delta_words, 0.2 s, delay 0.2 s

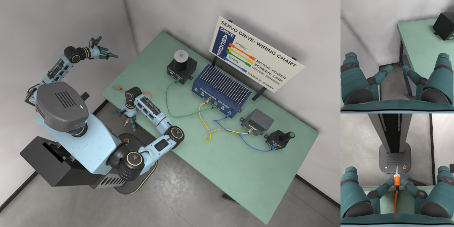R -266 1170 339, -33 86 -40, -77 0 64, 112, tips 19 -86 120, 19 86 120, -19 13 131, -19 -14 132. L -372 1043 747, 66 53 53, 63 0 -77, 112, tips 19 86 120, 19 -86 120, -19 -18 131, -19 18 131. Base. Camera 1187, 0 95 31, 100 0 0

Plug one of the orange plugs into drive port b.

R right 16 up 61 away 12 tipnear 1 cw 10 tipleft 2t500500500m500486495r500513495 L right 0 tipaway 0t500499501m500500500r500501500
